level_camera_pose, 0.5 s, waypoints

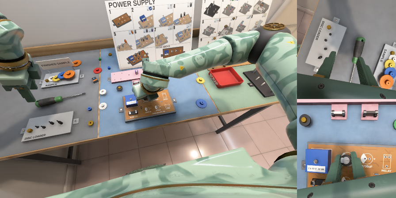R -15 420 285, -16 93 32, 89 1 45, 20. L -404 326 232, -34 93 -12, -35 -1 94, 46. Base. Head -12 58. Camera 462, 0 85 53, 100 0 0
R496605321484593532589501545020 L399582308466593488465499594046 B500500500 E500500

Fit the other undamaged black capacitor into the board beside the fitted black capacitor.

R496603321484593531589501545035
